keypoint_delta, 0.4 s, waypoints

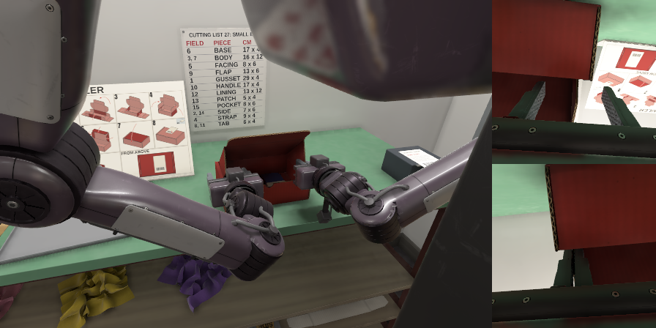R 149 342 626, -23 20 95, -97 -1 -23, 2. L -47 339 561, -25 19 95, -97 1 -26, 76. Base. Camera 434, 0 48 88, 100 0 0

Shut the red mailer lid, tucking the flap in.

R500500499497499499505499501 L479457449504534491504539488 B500500500
